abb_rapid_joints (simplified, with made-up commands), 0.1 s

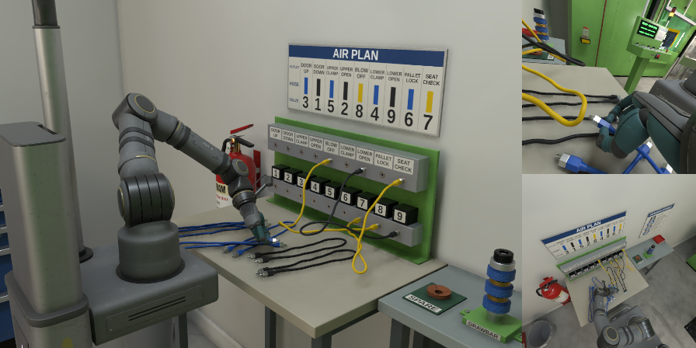R joints -77 53 -61 116 6 59 158, 390 1 885, 36 -35 -87, -69 -73 0, 4, tips 15 26 92, 16 47 92, 5 39 51. Torso joints 553. Base. Camera -359 -955 1426, 58 77 -28, 80 -60 0
MoveAbsJ [-77.5,53.0,-61.3,116.4,5.8,58.9,158.0], v10, fine, tool0;
g_MoveTo 3.6;
Set_thumb [14.7,26.5,92.1];
Set_index [15.6,46.8,92.5];
Set_middle [5.3,38.6,51.2];
Set_torso [553.1];
Set_base [0.0,0.0,0.0];

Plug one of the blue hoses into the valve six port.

MoveAbsJ [-81.4,52.8,-64.3,117.4,7.2,61.0,156.9], v200, fine, tool0;
g_MoveTo 0.0;
Set_thumb [16.7,47.5,79.1];
Set_index [19.5,28.8,79.5];
Set_middle [5.3,38.4,52.5];
